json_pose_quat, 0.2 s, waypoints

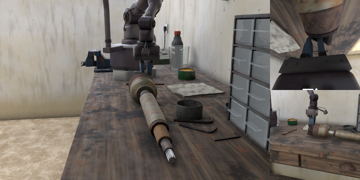R 222 -354 980, -6 6 -100, -85 -53 2, 17. Camera 626 -1290 1169, -42 87 -25, 90 43 -2
{"arm": {"position": [0.222, -0.354, 0.980], "rotation": [0.011, -0.874, 0.485, 0.039], "gripper": 0.017}}

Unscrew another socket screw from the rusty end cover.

{"arm": {"position": [0.222, -0.354, 0.979], "rotation": [0.005, -0.875, 0.481, 0.045], "gripper": 0.000}}
